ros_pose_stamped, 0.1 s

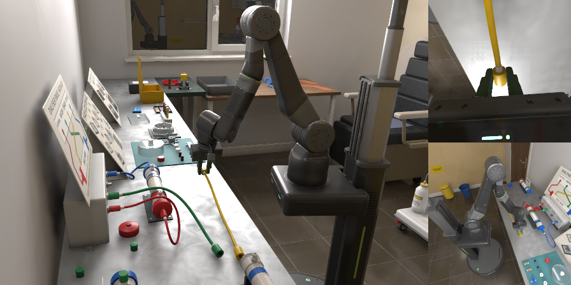R 443 -52 62, 7 -32 -94, 98 22 -1, 22. Base. Camera 489 1223 663, -6 -93 -36, -100 5 3
pose: {position: {x: 0.4433, y: -0.0516, z: 0.0620}, orientation: {x: 0.615, y: 0.770, z: -0.107, w: 0.129}}
gripper: {position: 0.0223}
base: {forward: 0.0000, left: 0.0000, turn_left: 0.000}

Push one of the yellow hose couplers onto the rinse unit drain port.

pose: {position: {x: 0.4663, y: -0.0363, z: 0.0861}, orientation: {x: 0.558, y: 0.812, z: -0.102, w: 0.136}}
gripper: {position: 0.0002}
base: {forward: 0.0001, left: 0.0000, turn_left: 0.000}
